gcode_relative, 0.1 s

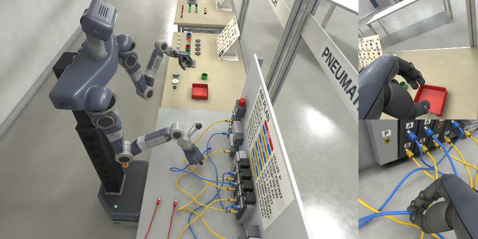R 504 -168 949, 23 32 -92, 57 -81 -14, 0, tips 15 39 124, 25 47 124, 7 51 126, -10 42 57, -22 42 51. L 412 453 1102, 32 -8 -94, -78 -60 -21, 27, tips 15 -26 124, 23 -68 125, 6 -68 126, -10 -41 66, -22 -39 60. Base. Camera 405 -842 1981, -2 68 -74, 100 5 2

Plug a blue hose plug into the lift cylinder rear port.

G4 P0
